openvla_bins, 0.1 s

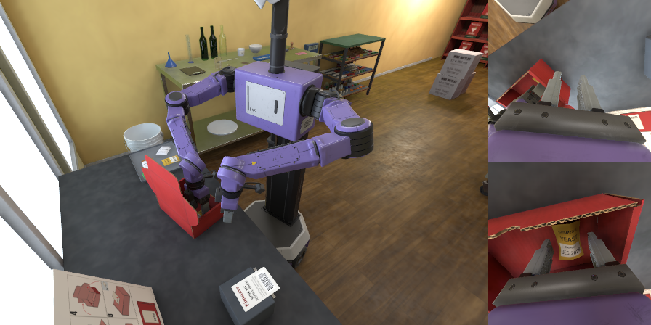R -175 191 960, 4 87 50, 73 32 -61, 64. L -53 172 810, -11 71 70, -5 70 -72, 32. Base. Camera 763, -2 -80 -61

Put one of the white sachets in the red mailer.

125 113 120 129 130 129 175 128 128 128 128 128 128 87 128 128 128
